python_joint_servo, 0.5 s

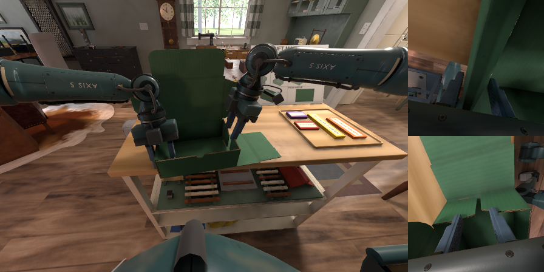R joints 113 39 -102 101 -69 79 -37, 458 -117 935, 5 19 -98, -99 -12 -7, 45. L joints 114 31 -113 102 -52 80 -112, 383 95 883, -31 -10 -94, 13 -99 6, 41. Torso joints 264. Base. Camera 114 -6 1202, 77 -5 -64, -6 -100 0
right.servo_j([1.972, 0.680, -1.774, 1.769, -1.204, 1.373, -0.649])
right.gripper.move(0.045)
left.servo_j([1.986, 0.538, -1.970, 1.773, -0.914, 1.394, -1.963])
left.gripper.move(0.041)
torso.move(0.264)
base.move(0.000, 0.000, 0.000)

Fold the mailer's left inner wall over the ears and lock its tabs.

right.servo_j([1.957, 0.675, -1.788, 1.771, -1.211, 1.368, -0.649])
right.gripper.move(0.047)
left.servo_j([1.986, 0.523, -1.992, 1.762, -0.925, 1.437, -1.951])
left.gripper.move(0.019)
torso.move(0.263)
